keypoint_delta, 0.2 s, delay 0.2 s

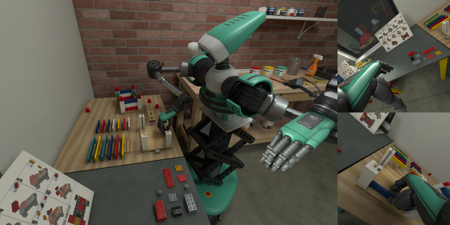R -4 573 744, -6 100 -2, -97 -6 -25, 3, tips 15 37 124, 24 56 126, 6 55 126, -10 43 56, -22 42 50. L 323 317 314, 0 100 -1, 92 0 39, 96, tips 15 12 123, 21 -106 124, 4 -106 125, -13 -107 122, -28 -104 102. Base. Camera 1385, 2 52 86, 100 -3 0

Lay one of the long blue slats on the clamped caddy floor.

R500508500496500499505501501t500499500i500501500m500501500r500500500l501500500 L500500500
